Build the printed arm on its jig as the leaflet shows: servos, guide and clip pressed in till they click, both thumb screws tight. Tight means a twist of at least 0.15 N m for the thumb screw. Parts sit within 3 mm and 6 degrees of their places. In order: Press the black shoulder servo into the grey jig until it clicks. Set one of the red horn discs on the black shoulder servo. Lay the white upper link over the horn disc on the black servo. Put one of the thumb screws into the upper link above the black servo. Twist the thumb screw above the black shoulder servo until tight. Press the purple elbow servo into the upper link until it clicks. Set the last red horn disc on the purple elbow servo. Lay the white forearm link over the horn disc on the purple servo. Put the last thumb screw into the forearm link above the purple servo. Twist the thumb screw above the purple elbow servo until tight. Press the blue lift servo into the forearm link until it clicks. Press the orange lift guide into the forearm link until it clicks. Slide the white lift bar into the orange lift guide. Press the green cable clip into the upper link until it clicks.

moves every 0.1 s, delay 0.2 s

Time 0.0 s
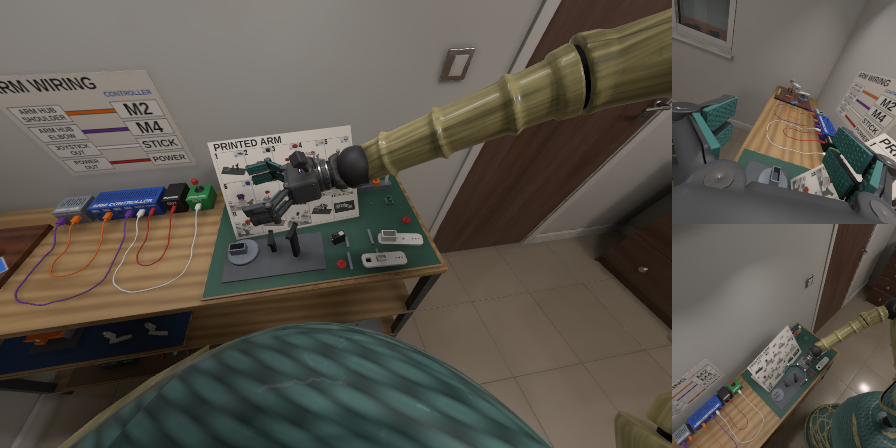C550 R455581336403517482481496598112e605506308 E522549

hold
R500499500
R500496500e500496500
R500491500e500491500
R500487500e500487500
R500484500e500483500
R500480500e500480500
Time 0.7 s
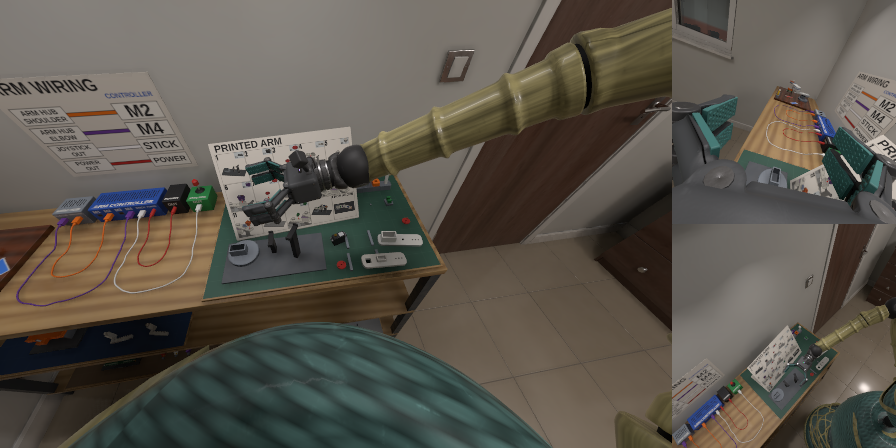C550 R455581336403517482481496598112e605505308 E522549

R499476500e500477499
R499474500e500476498
R500476500e500477498
R500479500e500479499
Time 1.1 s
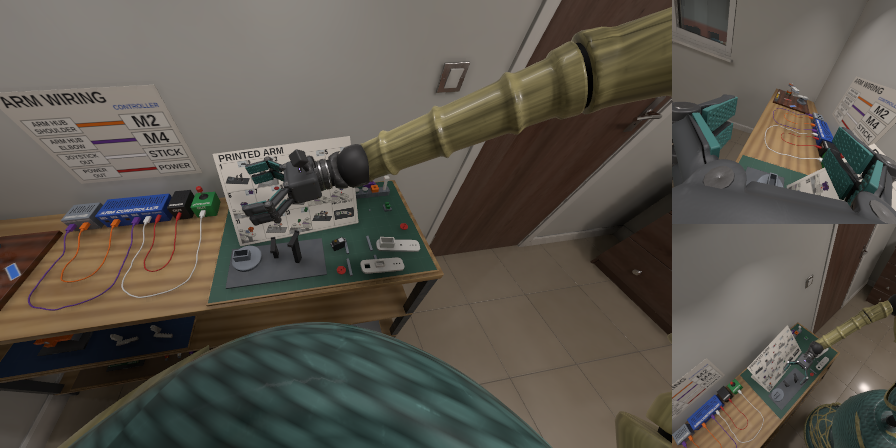C550 R455580336403517482481496598112e605503307 E522549

R500481500e500481501
R500479500e500479500
R500480499e500480500
R500480499e500480500
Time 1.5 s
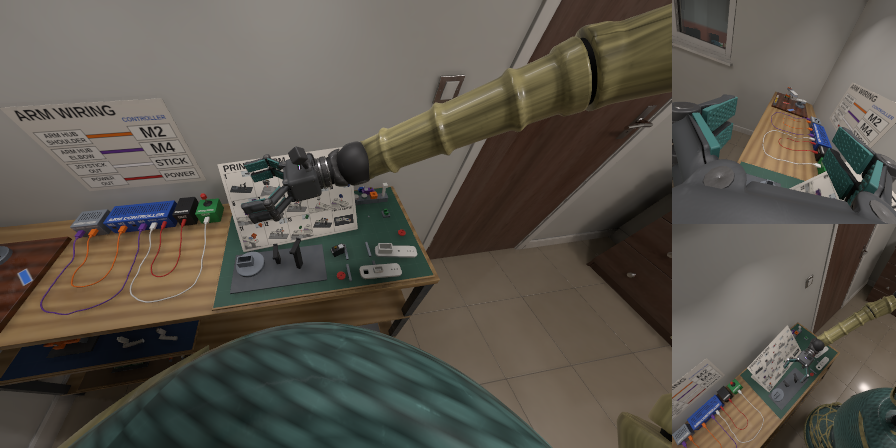C550 R455579336403517482481496598112e605503307 E522549

R499480500e500480501
R499479501e500479500
R500480500e500480500
R500481500e500481500
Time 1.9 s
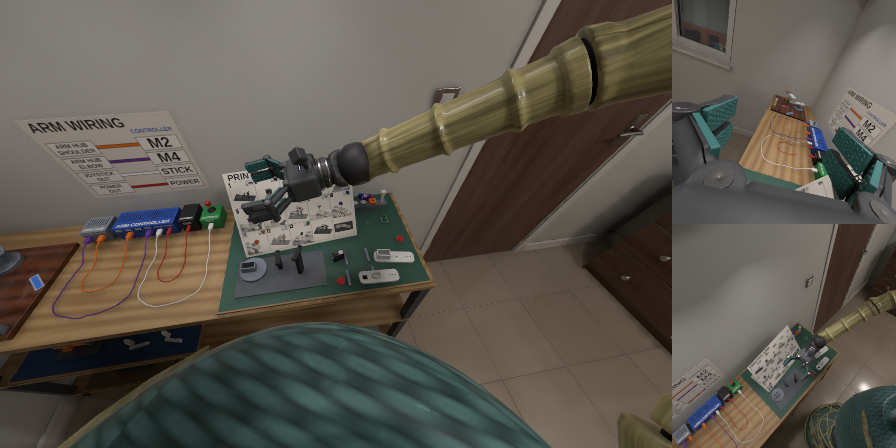C550 R455579336403517482481496598112e605503307 E522549

R500481500e500481500
R500481500e500481500
R500481500e500481501
R499480499e500480501
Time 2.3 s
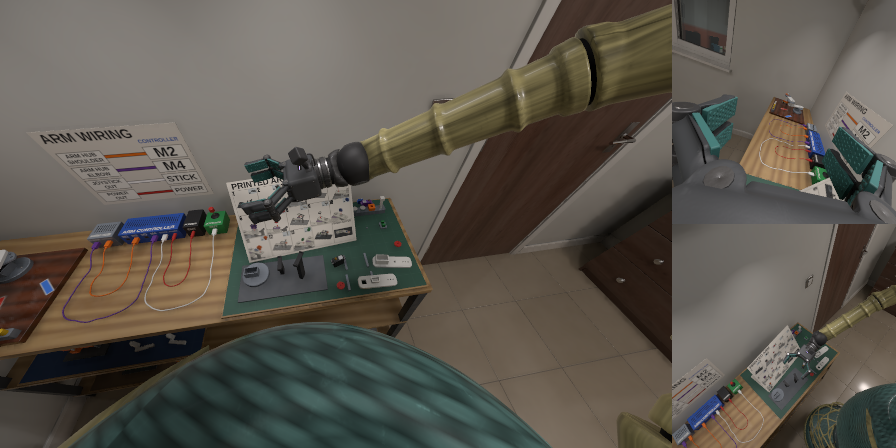C550 R455579336403517482481496598112e605503307 E522549

R499479500e500479500
R500478500e500479499
R500480500e500480500
R500480500e500480500
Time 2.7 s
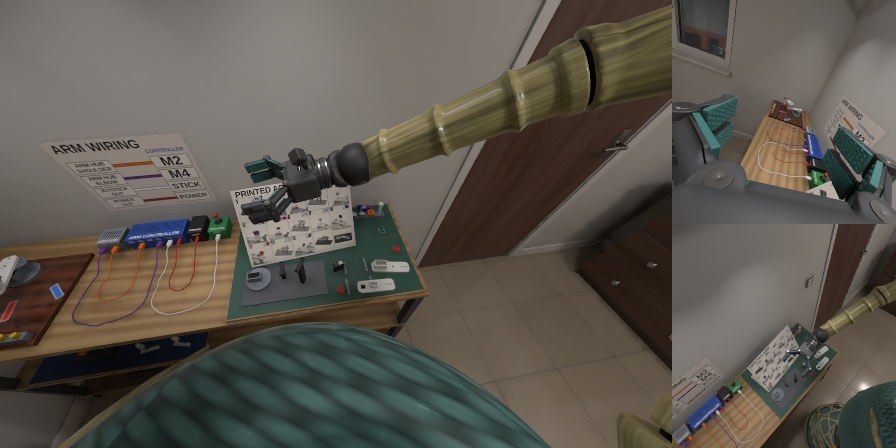C550 R455579336403517482481496598112e605503307 E522549

R500480500e500480500
R500479500e500480500
R500480499e500480500
R500481500e500481501
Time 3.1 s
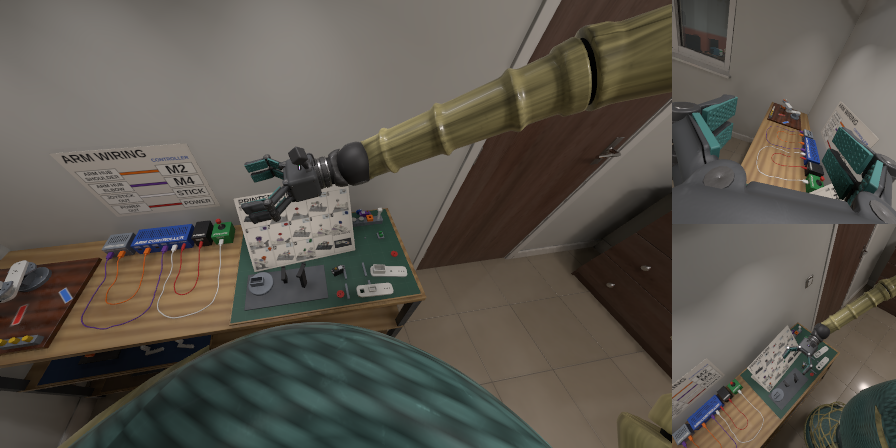C550 R455579336403517482481496598112e605503307 E522549

R499480500e500480501
R499480500e500480501
R500482500e500481501
R500486500e500485503
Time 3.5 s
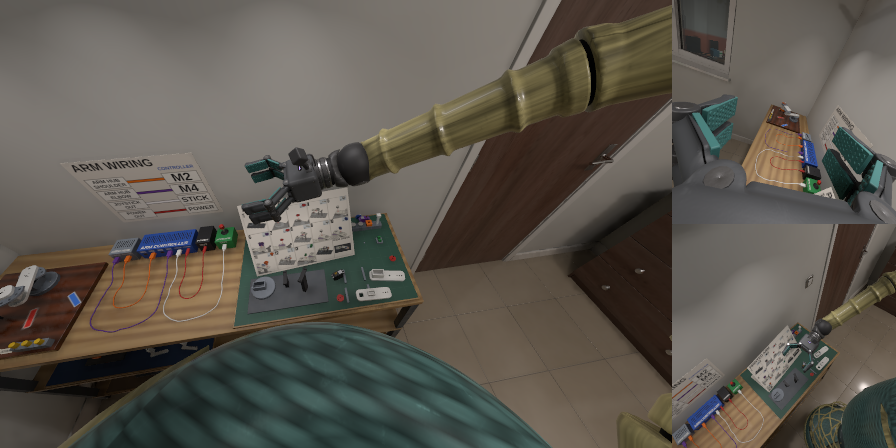C550 R455580336403517482481496598112e605503307 E522549

R500491500e500490502
R500495500e500495501
hold
hold
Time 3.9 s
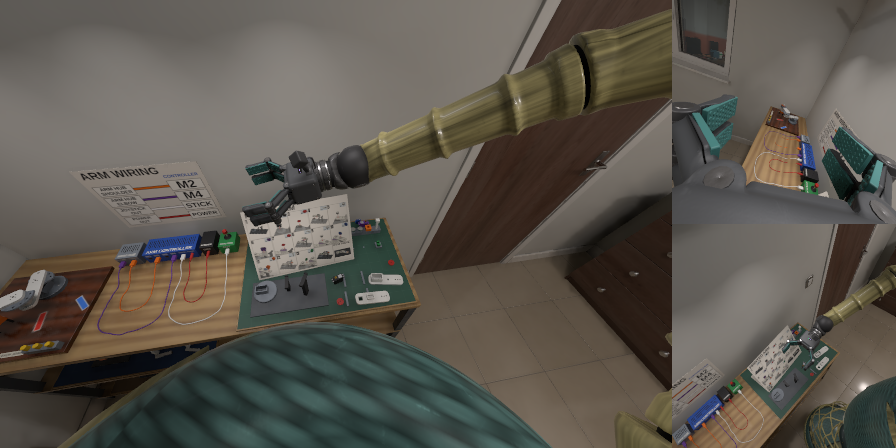C550 R456581336403517482481496598112e605506308 E522549

hold
B500500504
B500500515
R499500500 B500500530
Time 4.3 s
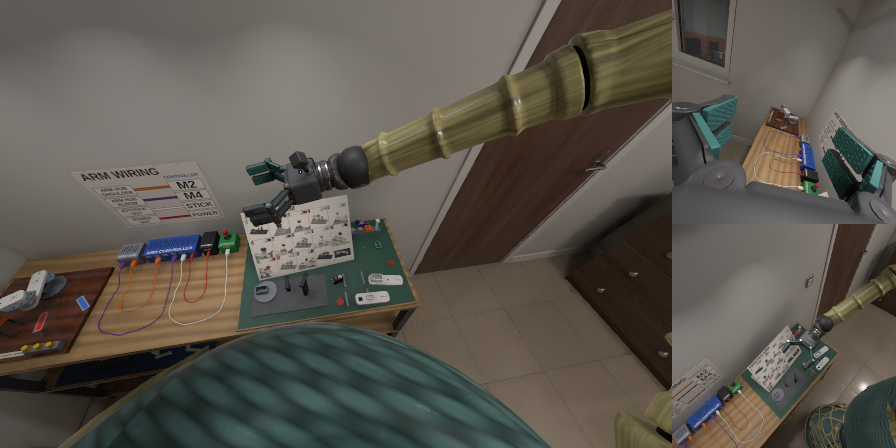C550 R456581336403517482481496598112e605506308 E522549

B500500544
R497500500 B500500556
R497500500 B500500564
B500500569
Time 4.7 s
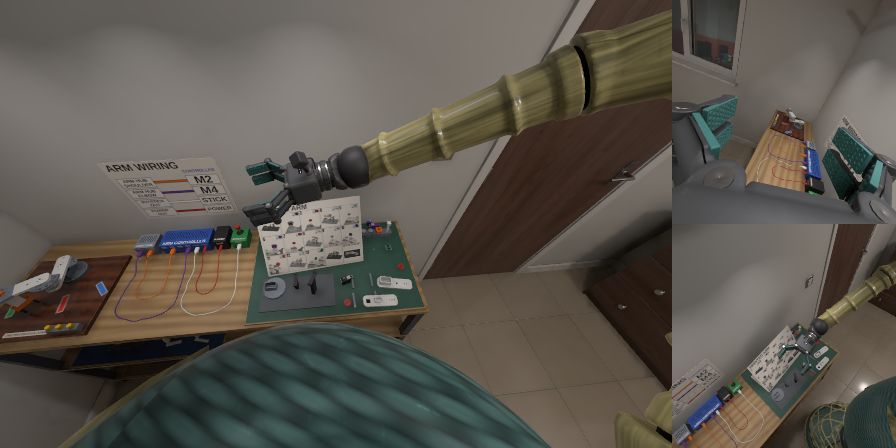C550 R455581336403517482481496598112e603506311 E522549

B500500569
B500500566
B500500559
B500500548
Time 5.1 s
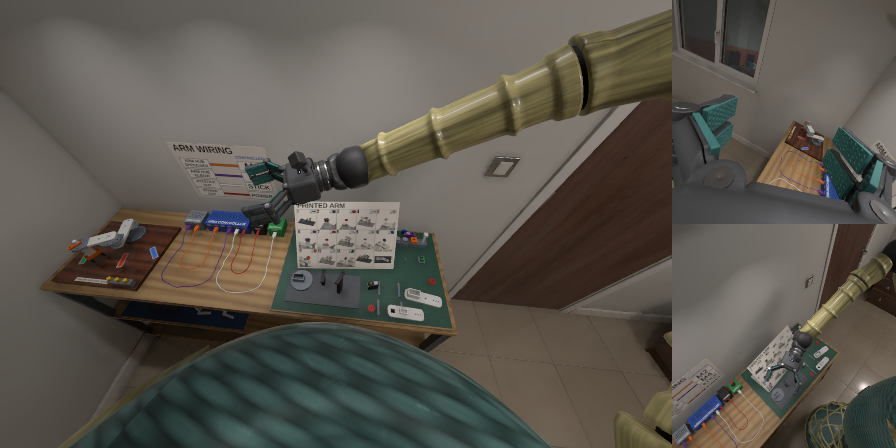C550 R455581336403517482481496598112e603506311 E522549

B500500534
R502499499 B500500519
hold
R502499500
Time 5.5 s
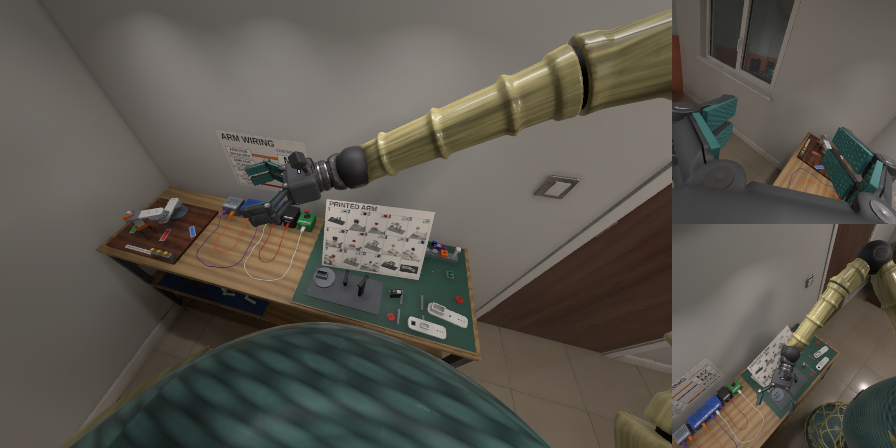C550 R455581336403517482481496598112e605506308 E522549

hold
hold
hold
E492502
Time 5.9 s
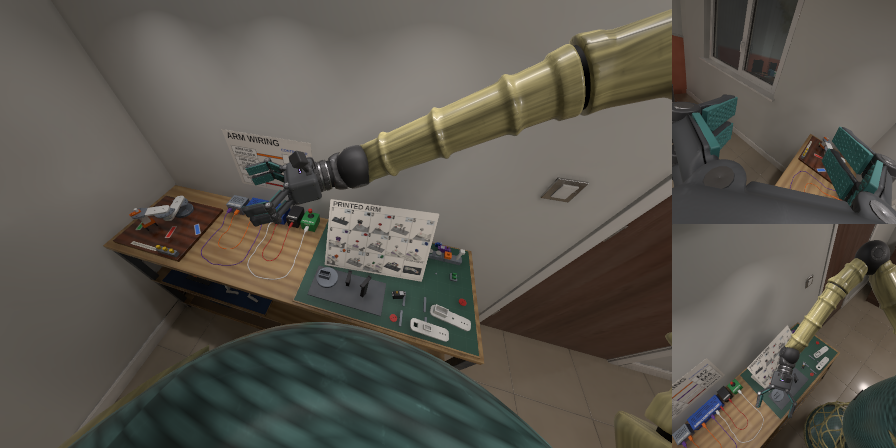C550 R455581336403517482481496598112e605506308 E522549

E469506
E443510
E429513
E438511
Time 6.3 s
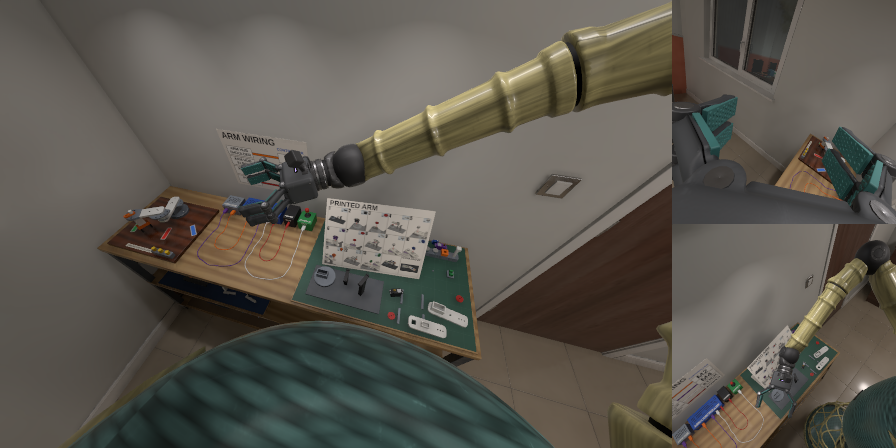C550 R448581333405517475474496597112e599505315 E518550

hold
hold
hold
hold
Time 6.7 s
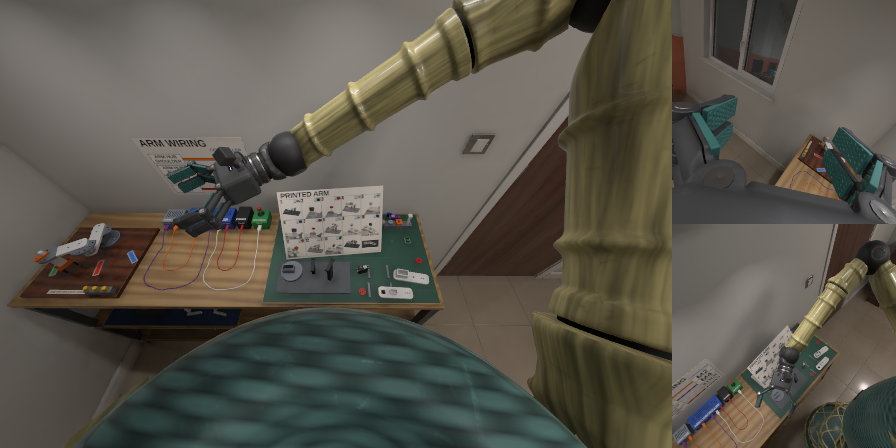C553 R425580318413517453452496588112e576505337 E504552

hold
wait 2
R508503503501504497500
R516508507503509494500
R524516510504512491500
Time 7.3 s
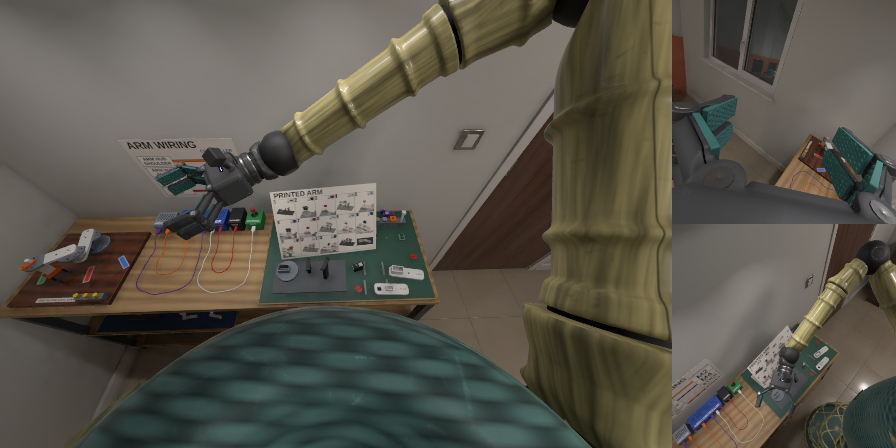C553 R424580317414517453451496587112e576504337 E504552

R527525511504513489500
R527530512504514489500
R526532513503514489500
R523527511502512490500
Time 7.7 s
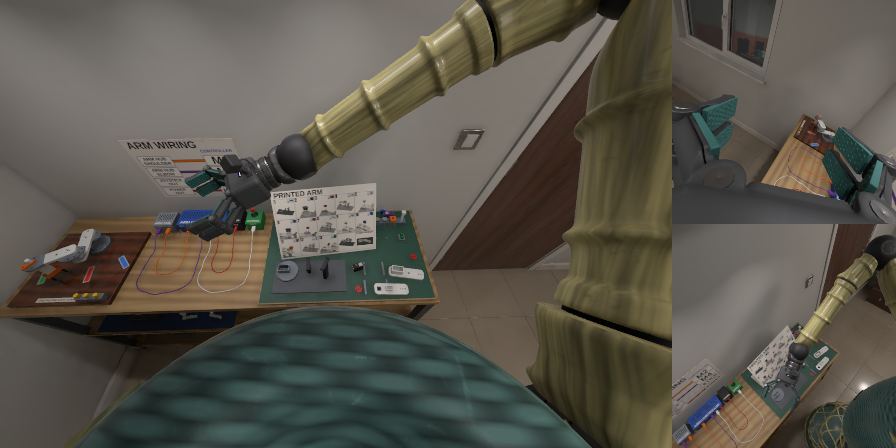C553 R434589322410532470468497595112e588504335 E504552

R519522508502510492500
R517520507501509492486
R521525509500510491500e538560511
R525530512501513489487e534558507
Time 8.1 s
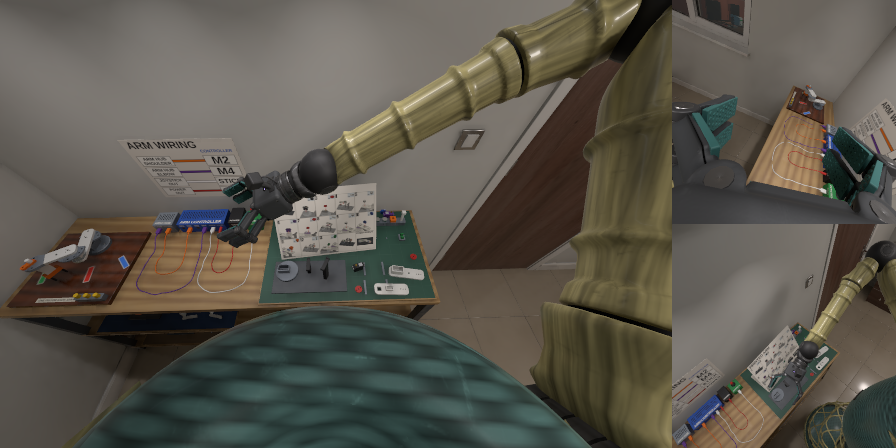C553 R444600326411544487484497599112e605523339 E504552

R527533513501514489500e528548503
R527533512500514489500
R527533511499515488500
R527534512498515488485
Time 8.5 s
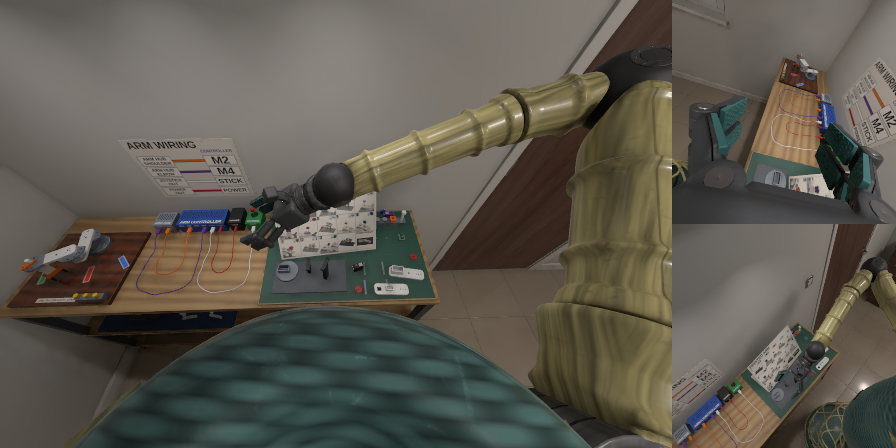C553 R455613331418558504503497600097e617545340 E504552

R527535512497515488500
R528534512497515488500
R528534512496514488500
R527535511496514489495
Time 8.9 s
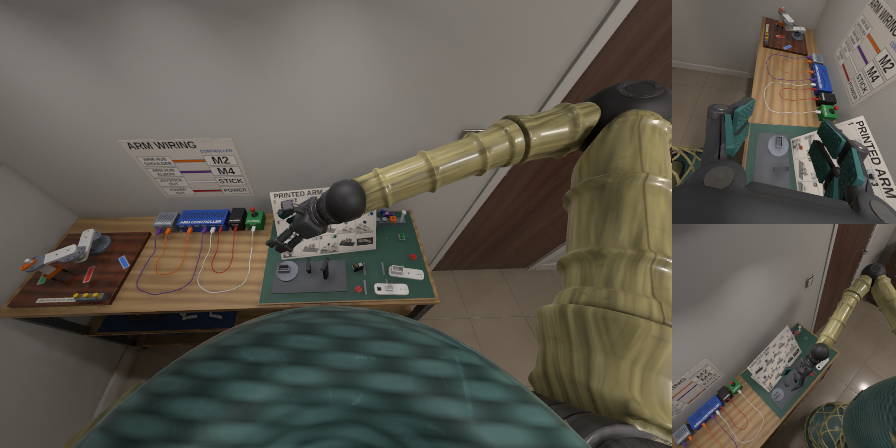C553 R468628336432571518525499597082e621552340 E504552

R527534511495515489500
R528534511495515489490e499509502
R528535511494514489500e499510502
R528536511493514489500
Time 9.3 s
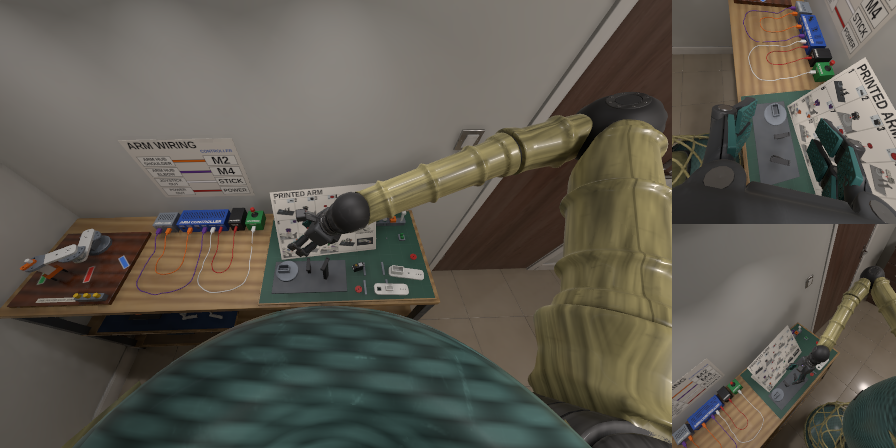C553 R480643341449582526545499589073e622556340 E504552

R527534512493515490500
R527534511493515491500
R527535511492515491500
R528535511492515491500
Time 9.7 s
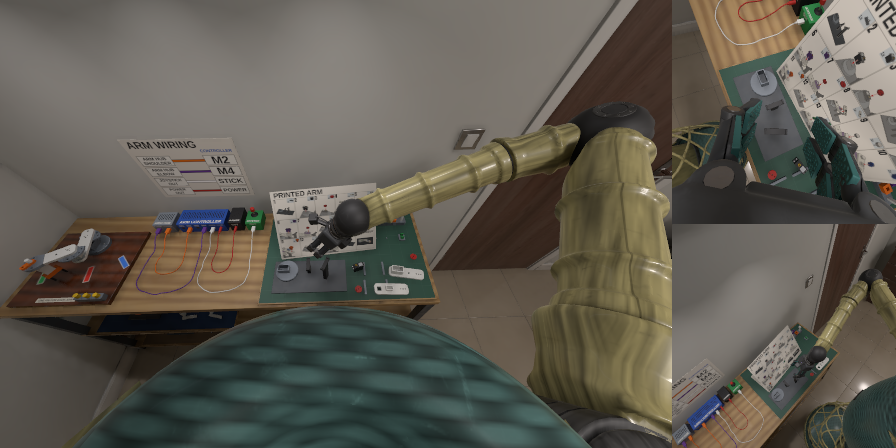C553 R493658346468591526564500577066e623560340 E504552

R528535512492514492500e500514501
R528535511491514492500e503517500
R528535510490514493500e501516500
R527536510490514494500e501515500
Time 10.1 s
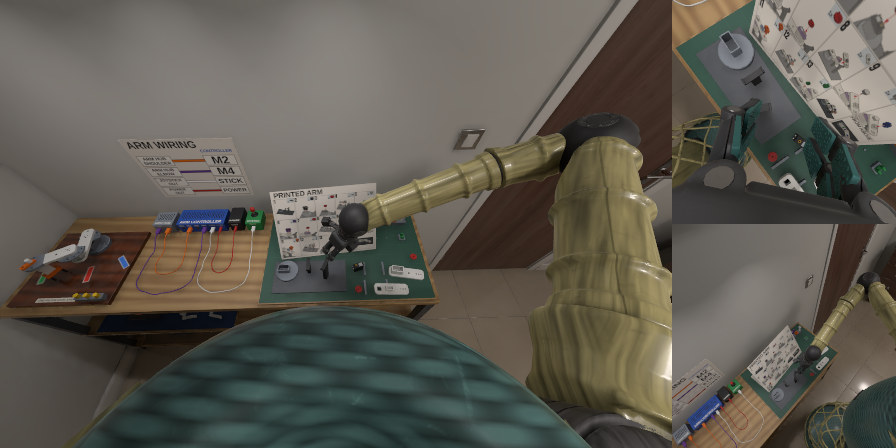C553 R505674351484597520579500562066e623567341 E504552

R527538510490515494500e502519501
R527539510491514494500
R522536508493511496500
R514529506495508498500
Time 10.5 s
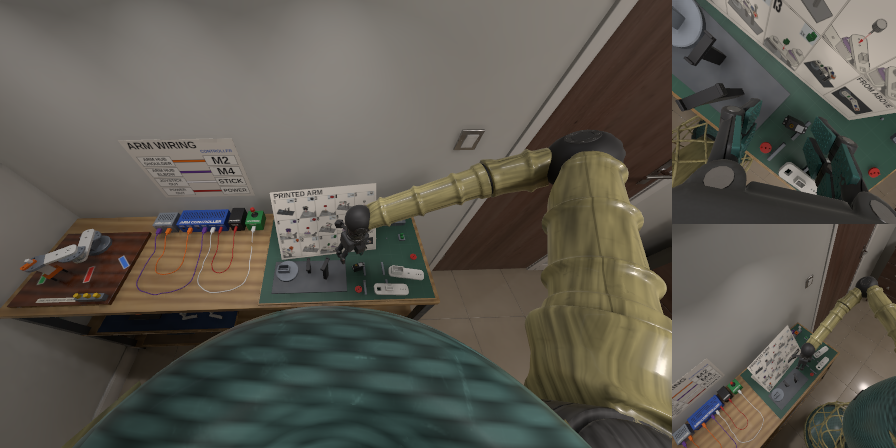C553 R517690356496600506590501543066e624575340 E504552

R507518503497504499500
hold
hold
hold
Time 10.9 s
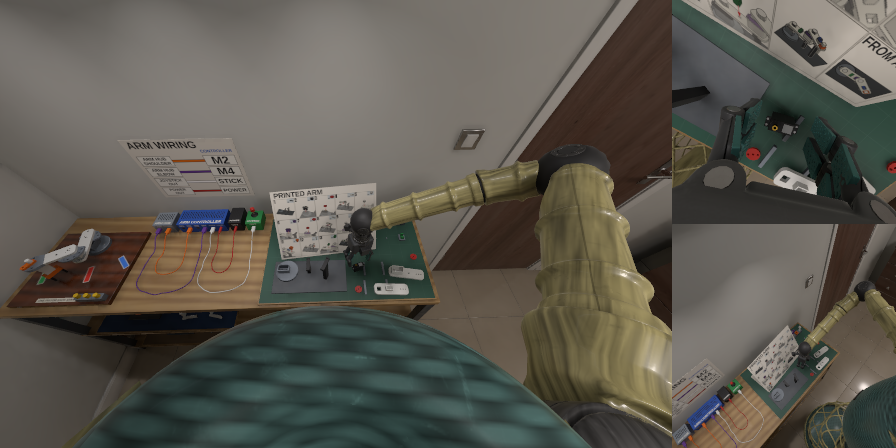C553 R523701358499600499594501533066e624579340 E504552

R499508499500500500486
R499515499
R499516499
R499512501
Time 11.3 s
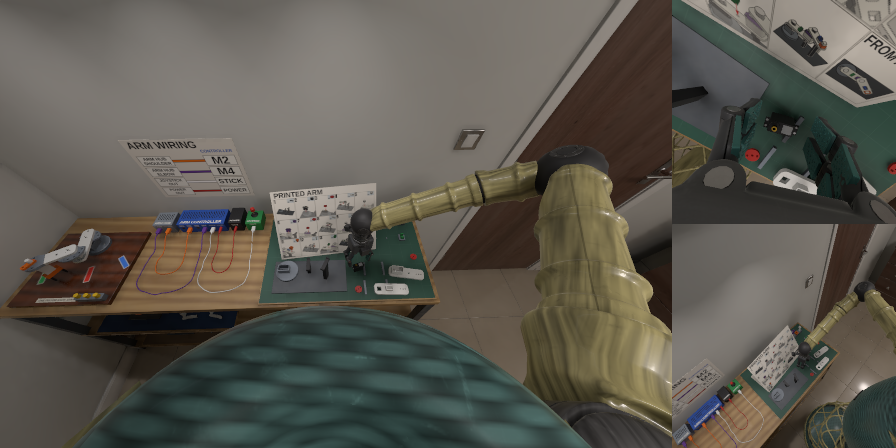C553 R523704357500600499594501534062e623582341 E504552

R500507500
hold
hold
R499500500500500500460
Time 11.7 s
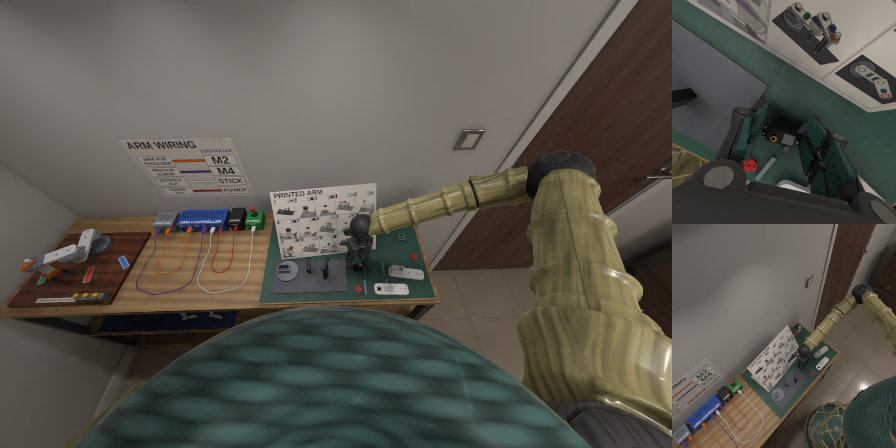C553 R523708357500600500594501534052e622584341 E504552

R499500500500500500460
R500500500500500500460
R500500500500500500490
R500500499500500500490
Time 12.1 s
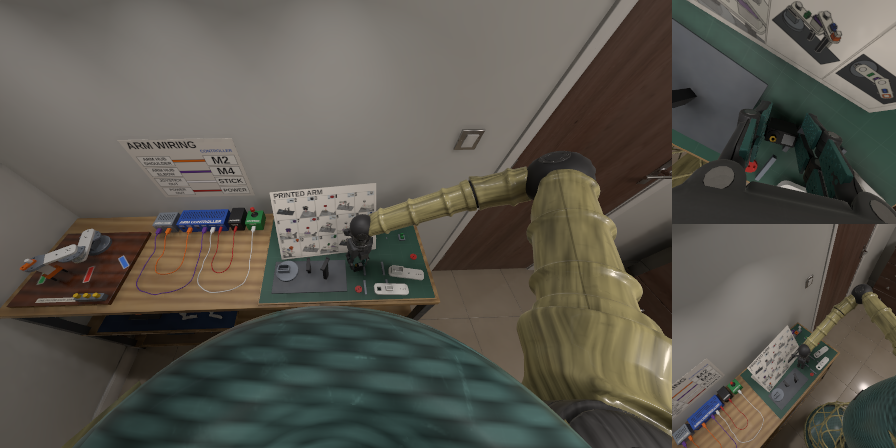C553 R523708357500600500594501534039e622584341 E504552

R500500500500500500490
hold
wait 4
R497488499500496500500e501493500
R494476499500492500500e499486501
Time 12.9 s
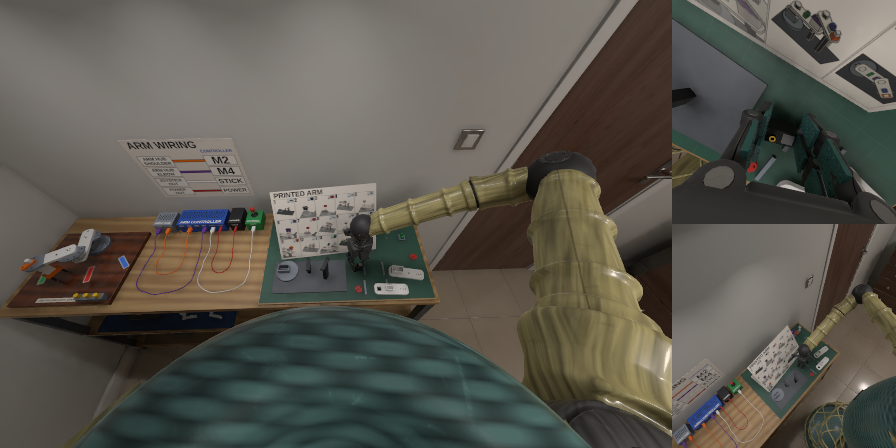C553 R523708357499600499594501534039e622584341 E504552

R490472498500488499500e497482503
R488475498500484499500e493482505
R487478497499482500500e490482507
R486480498499481500500e489483506
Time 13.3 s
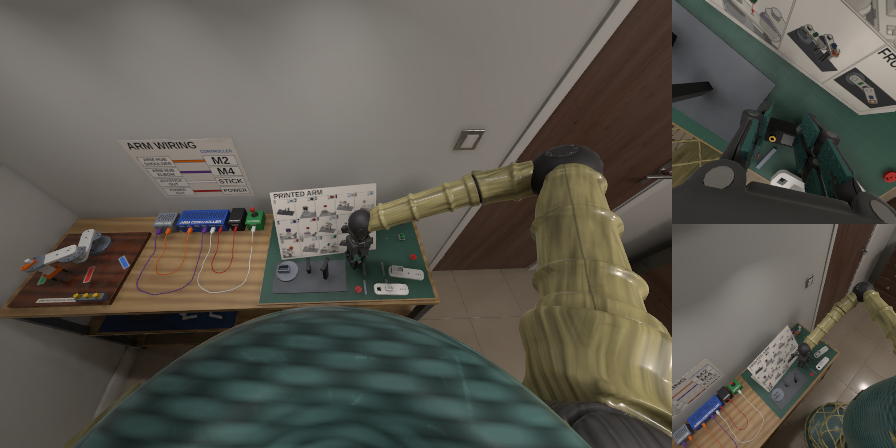C553 R520699357500600500588500547039e621577342 E504552

R486481498500481500500
R487481497500482499500
R486481497499482499500
R485482498499482500500
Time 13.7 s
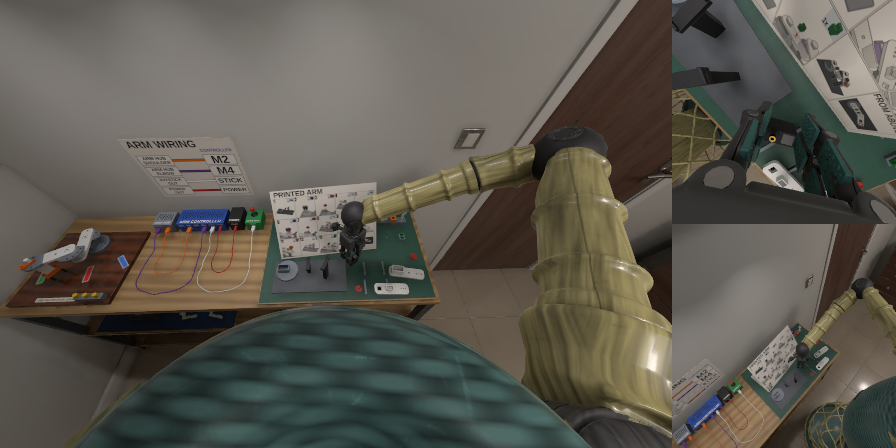C553 R514689356500600499571500570039e616568345 E504552

R486483498500482500500
R486484498500481499500
R486485497500481499500
R485485497500482500500
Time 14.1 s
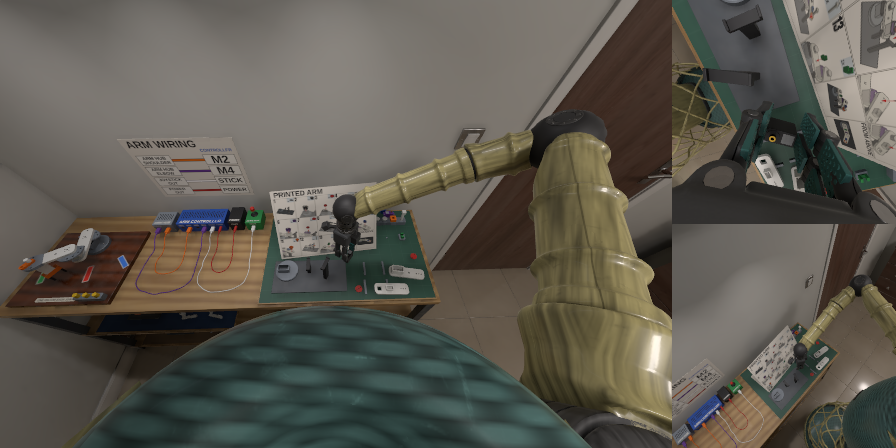C553 R508682355501600499549500587039e610562347 E504552

R484486497499482500500e487492505
R485488497499482499500e488494505
R484489497500482499500
R483491497500482500500
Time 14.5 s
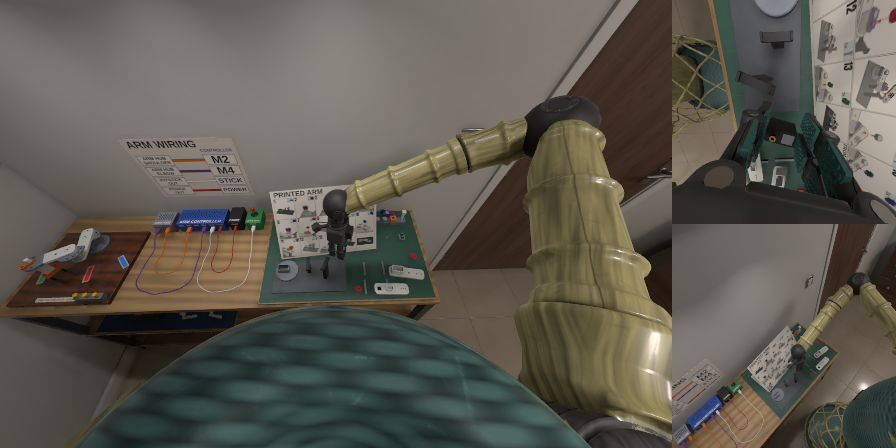C553 R502676354502600499523501597039e605559349 E504552

R482491497500482500500
R482493497500481500500
R482495497501481500500
R481498497500482500500
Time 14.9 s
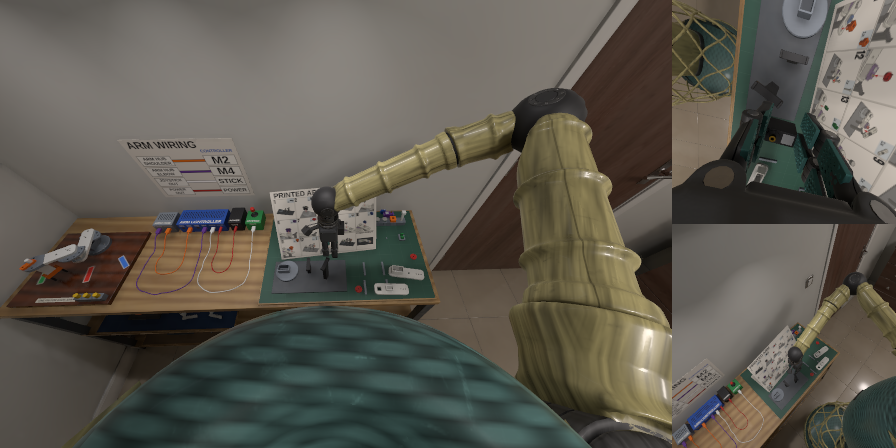C553 R494672352503600500495501600039e597556351 E504552

R480500497500482500500
R480502497500482500500
R481503497500482500500
R480505497500481501500e483507505
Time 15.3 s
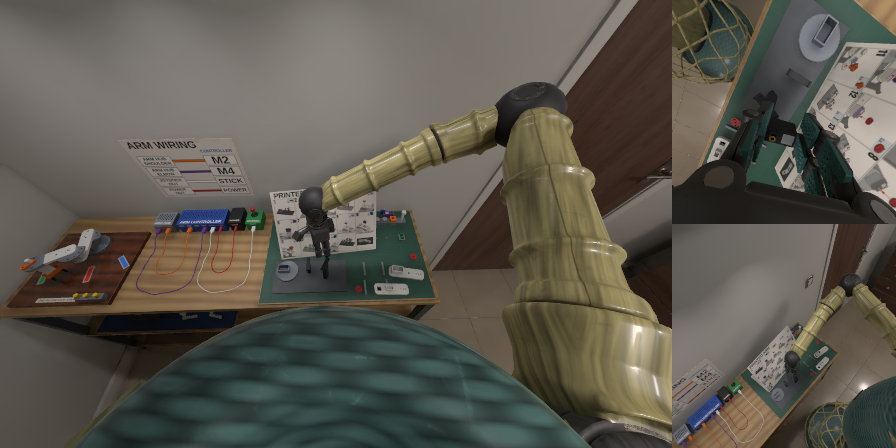C553 R486672351503600501467500594039e589556354 E504552

R480506497500481501500e483508505
R481507497500482501500e481507504
R481508497500482501500e481507504
R480509497500482500500e480508504
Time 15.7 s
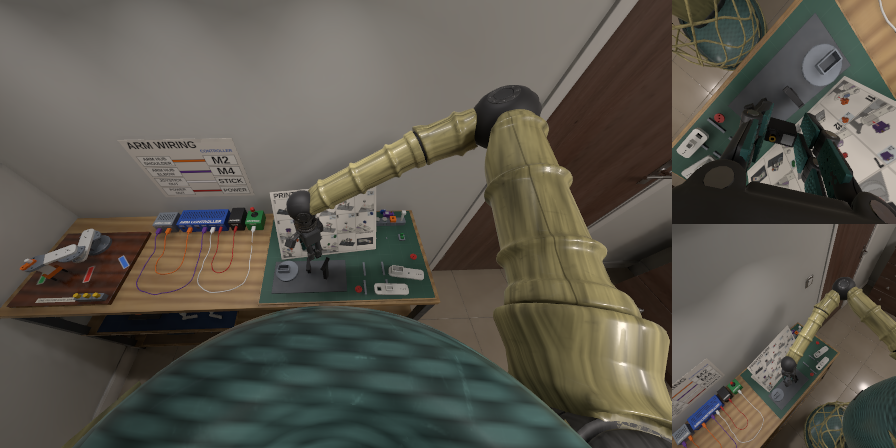C553 R477674350502600501442500581039e581559356 E504552

R480508497500482500500e480507504
R480509496500481501500
R480509497500481501500
R481511496500482501500
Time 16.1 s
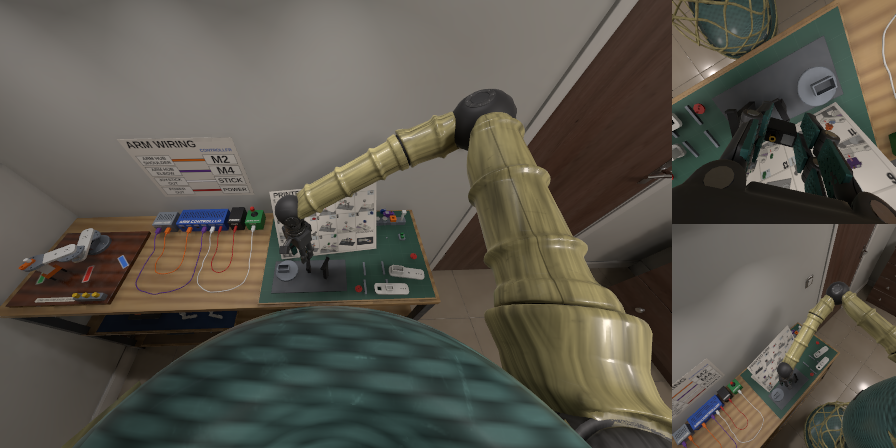C553 R469678349501600501421501562039e572561358 E504552

R481510497500482501500
R481509498500482500500
R480510497500481500500
R480511497500481500500
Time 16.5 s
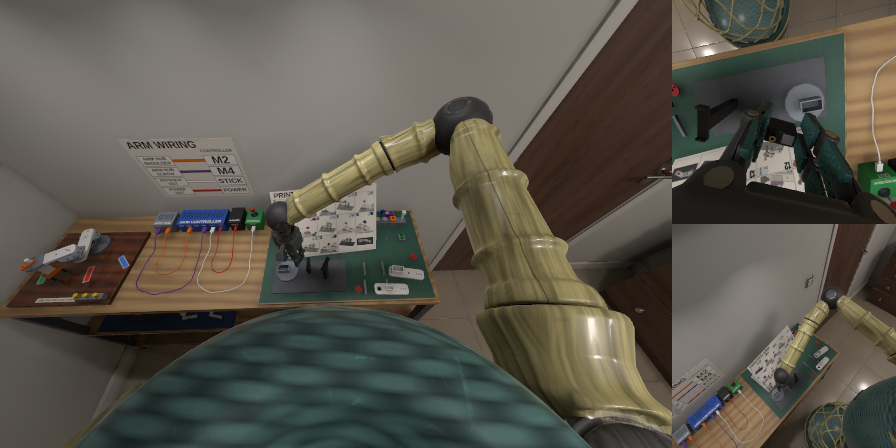C553 R460682348500600501407500537039e563565359 E504552

R480513496500482501500
R482514497500483501500
R485516497500486500500
R489516498500490500500
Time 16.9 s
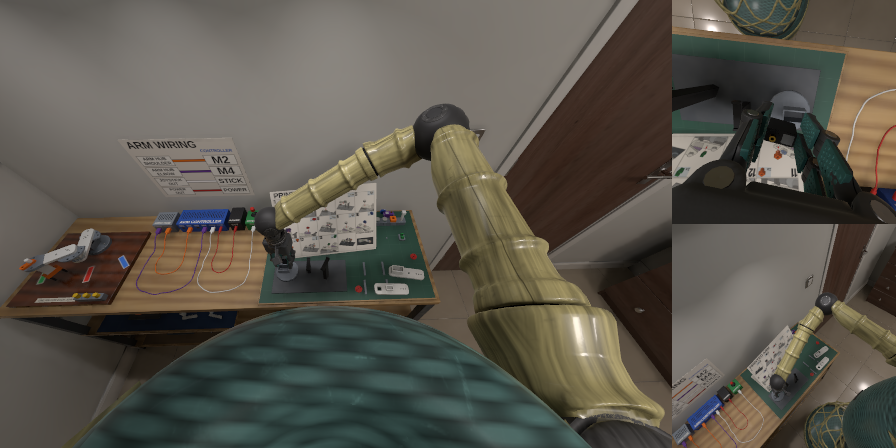C553 R451688346500600500400500510039e554570360 E504552

R494511499500495500500
hold
hold
hold
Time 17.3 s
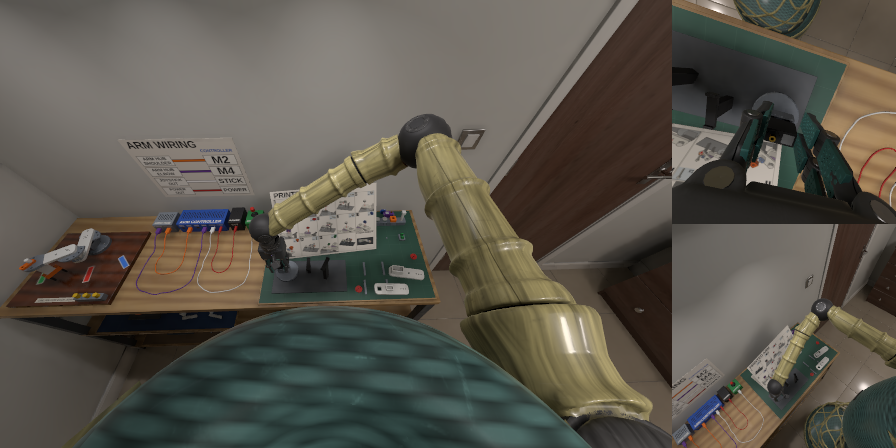C553 R448693346500600500400500497039e550573360 E504552

R501503501
R502506502500500499500
R501506502
R500504501500500499500
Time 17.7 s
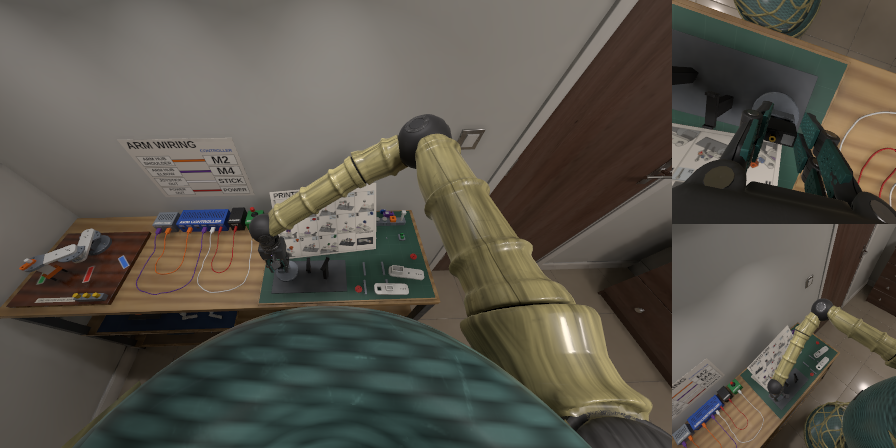C553 R448694346500600500400500498039e550574360 E504552

R500502500
hold
hold
R500501500
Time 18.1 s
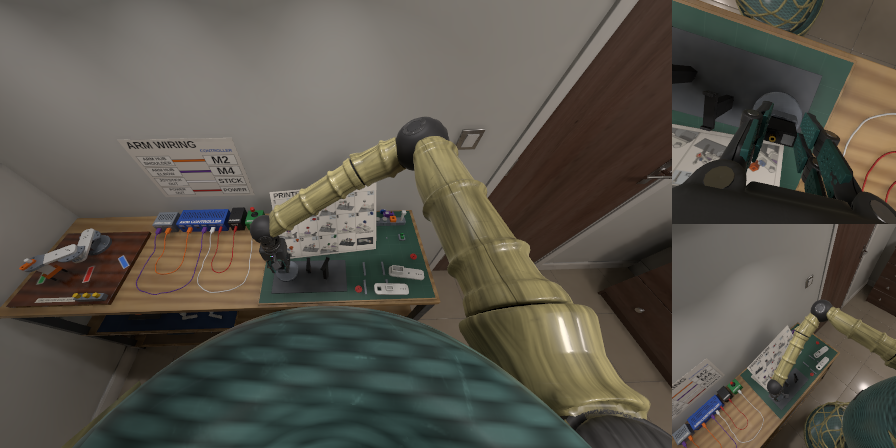C553 R448696347501600500400501497039e549574360 E504552

R499503499
R499503499
R500502500
R500501500
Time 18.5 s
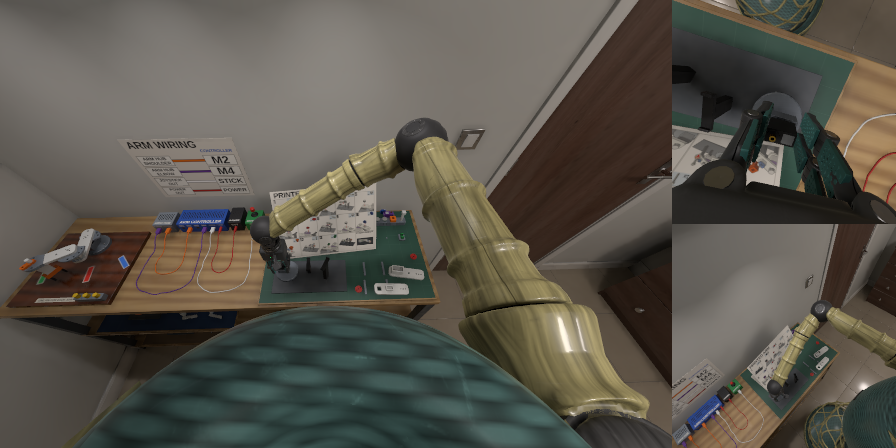C553 R448697347501600500400501497039e549575360 E504552

hold
R500500500
hold
R500501500
R500505499
R500509499
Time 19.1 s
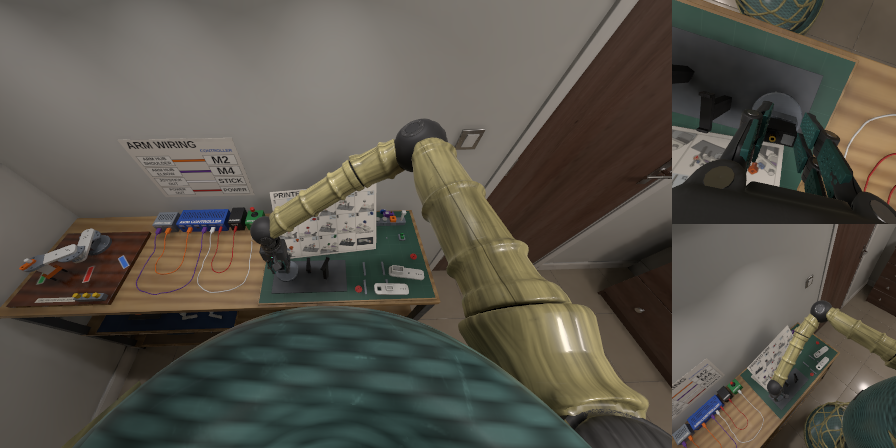C553 R448697347501600500400501497039e549576360 E504552

R500510500
R500510500
R500508500e502507500
R500505500e502506500
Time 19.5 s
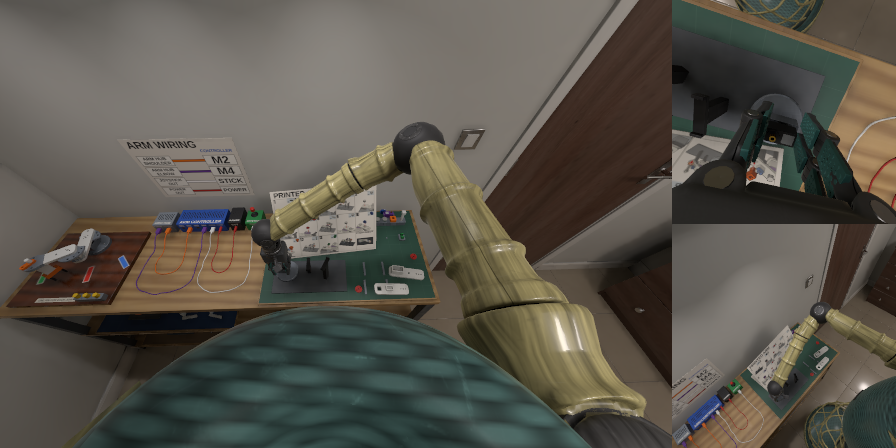C553 R448701347501600500400501497039e548578359 E504552

R500504500
R500505500
hold
hold
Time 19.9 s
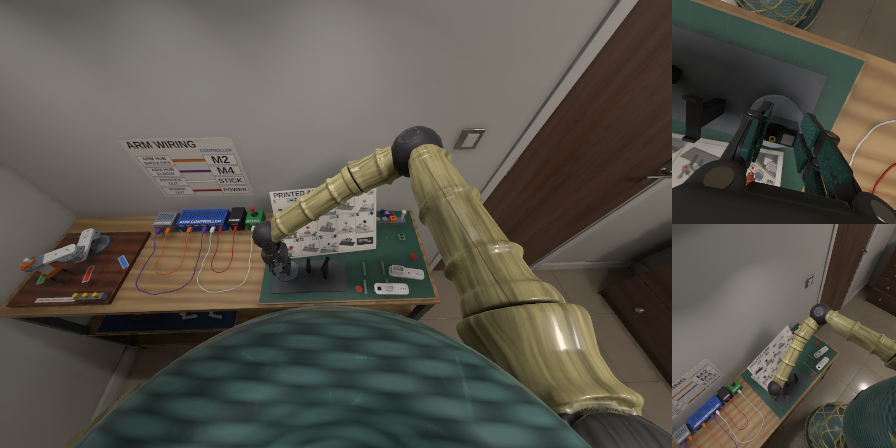C553 R448703347501600500400501497039e548580360 E504552

R500503500
R500501500
R500500500
R500499500
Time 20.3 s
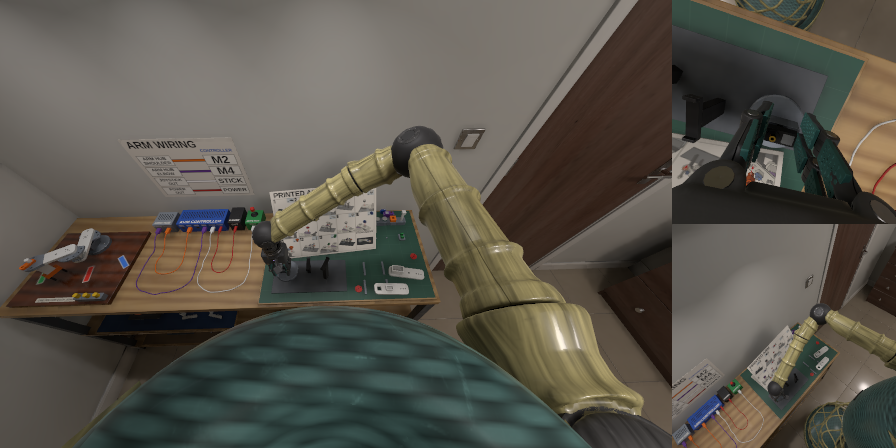C553 R448702347501600500400501497039e548579359 E504552

hold
hold
R500499500500500500514
R500499500500500500511
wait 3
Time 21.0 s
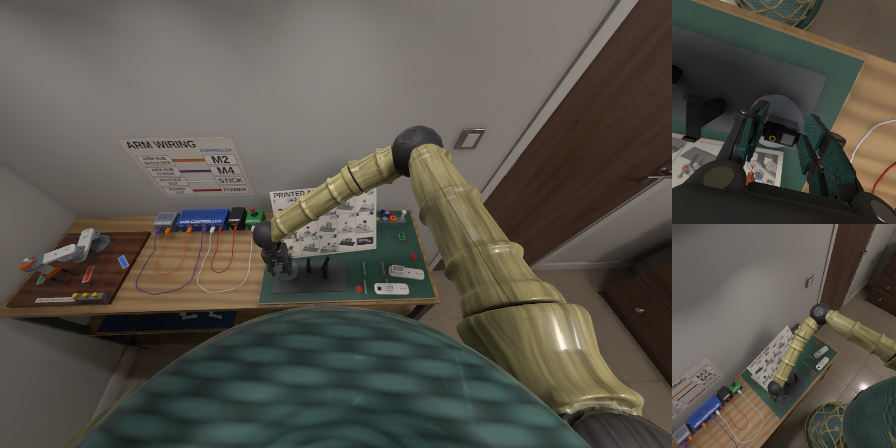C553 R448702347501600500400501497050e548579359 E504552

hold
R503486499499502500500
R508472498498504500500
R519467496496509501500
R530469494493513501500
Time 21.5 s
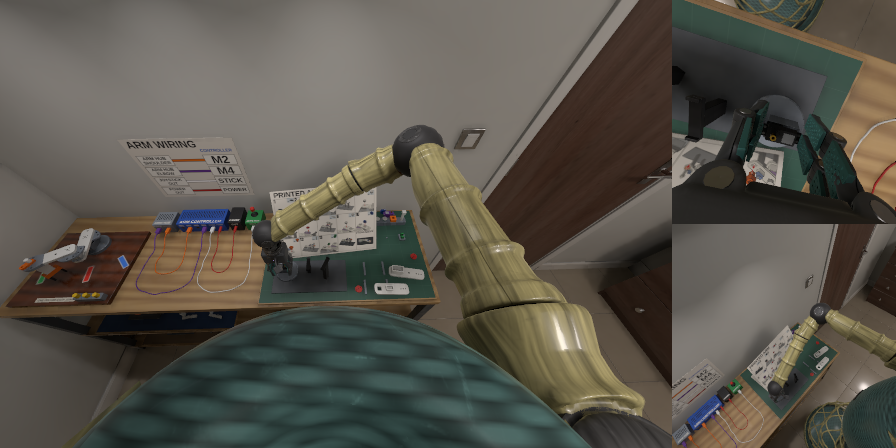C553 R449698347501600499400501500050e551575359 E504552

R536473494491515501500
R536476494490516501504
R535479493490517502500
R535481492490517503500
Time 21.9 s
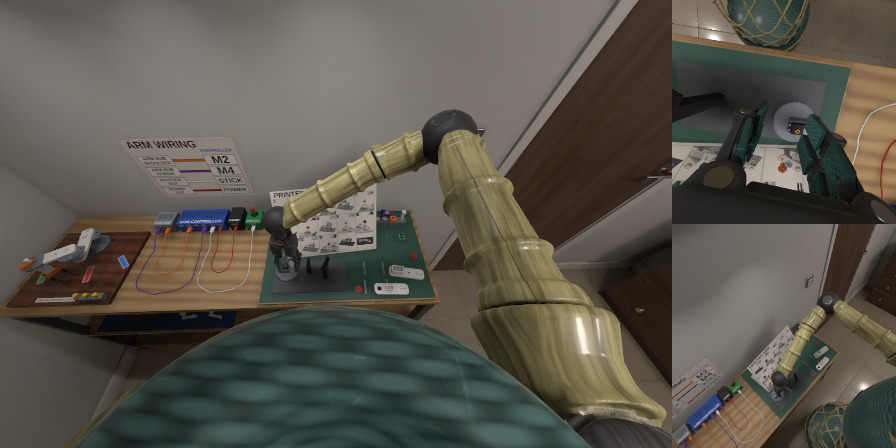C553 R462685344498599489402500519050e571569359 E504552

R537485492491516503500
R538489492491516504500
R537494491491516504500
R536499491491516505503e558515479
